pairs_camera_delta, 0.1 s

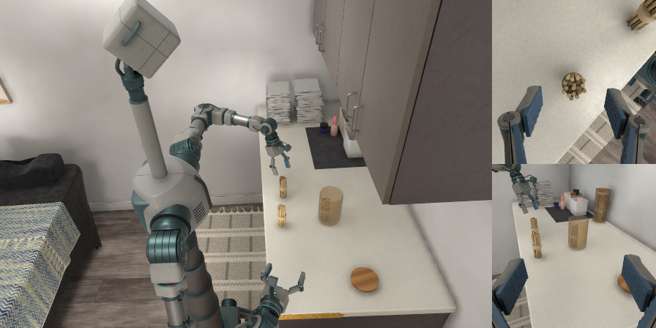R 127 330 1138, 40 -55 73, 91 14 -39, 96. L 168 25 1719, 31 89 34, -78 44 -44, 67. Base. Camera 1299, -7 -77 -64

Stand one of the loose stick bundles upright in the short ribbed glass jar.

R: position x=+0 y=+0 z=+0 rotation rx=+0.1 ry=+0.0 rz=+0.0 | L: position x=+5 y=+10 z=+4 rotation rx=+7.3 ry=-3.9 rz=+3.9 grip=-3 | base forward=+0 left=+0 turn_left=+0.0
